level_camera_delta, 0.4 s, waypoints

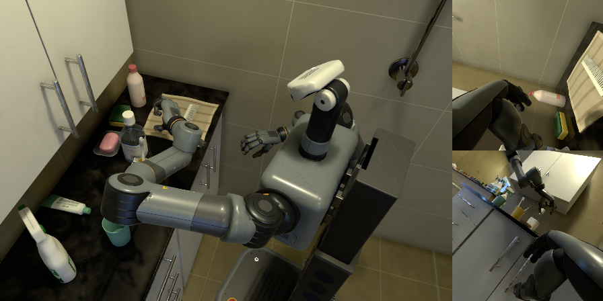R 153 1132 967, -65 74 -18, -71 -67 -20, 49, tips 17 14 123, 26 79 125, 6 80 125, -16 80 121. L -189 866 888, -67 65 36, -3 47 -88, 56, tips 17 -11 124, 27 -83 125, 6 -83 125, -13 -40 67. Base. Camera 1893, 4 76 65, 100 -5 0

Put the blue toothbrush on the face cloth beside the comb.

R500500500500500500501t500500500i500500500r500500500 L512528388505515549501t500500500i500500500m500500500r500500500
